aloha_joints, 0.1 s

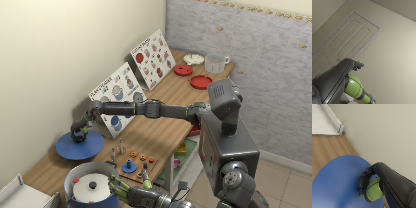R joints 67 41 -47 53 52 -63 15, 673 -421 94, 0 2 -100, 98 -19 -1, 21, tips 15 25 124, 23 64 125, 6 59 125, -10 42 56, -22 41 51. L joints 44 39 19 117 78 -68 74, 464 264 500, 33 -94 0, -92 -32 -24, 96, tips 15 12 123, 21 -106 124, 4 -106 125, -13 -107 122, -28 -104 102. Torso joints 442. Base. Camera 516 1124 1400, -13 -80 -58, -99 16 1
[0.773, 0.685, 0.324, 2.050, 1.360, -1.194, 1.294, 1.00, 0.015, 0.012, 0.123, 0.021, -0.106, 0.124, 0.004, -0.106, 0.125, -0.013, -0.107, 0.122, -0.028, -0.104, 0.102, 1.161, 0.718, -0.827, 0.928, 0.900, -1.107, 0.270, 0.22, 0.015, 0.025, 0.124, 0.023, 0.064, 0.125, 0.006, 0.059, 0.125, -0.010, 0.042, 0.056, -0.022, 0.041, 0.051, 0.442, 0.000, 0.000, 0.000]

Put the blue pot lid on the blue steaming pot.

[0.772, 0.685, 0.325, 2.050, 1.361, -1.194, 1.293, 1.00, 0.015, 0.012, 0.123, 0.021, -0.106, 0.124, 0.004, -0.106, 0.125, -0.013, -0.107, 0.122, -0.028, -0.104, 0.102, 1.250, 0.694, -0.824, 0.965, 0.877, -1.222, 0.311, 0.06, 0.016, 0.039, 0.120, 0.022, 0.057, 0.123, 0.006, 0.052, 0.121, -0.011, 0.042, 0.056, -0.021, 0.042, 0.050, 0.442, 0.000, 0.000, 0.000]
